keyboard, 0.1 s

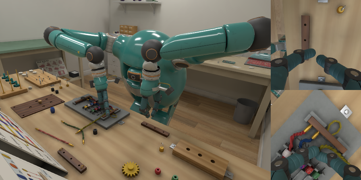R -117 394 661, 17 98 -12, 14 -14 -98, 40, tips 0 -3 141, 12 102 130, -12 6 143. L 67 341 540, 4 100 6, -61 7 -79, 48, tips 0 9 145, 12 -9 146, -12 -103 128. Base. Camera 434, 2 42 91, 100 -4 0

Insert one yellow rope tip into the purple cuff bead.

R> x15
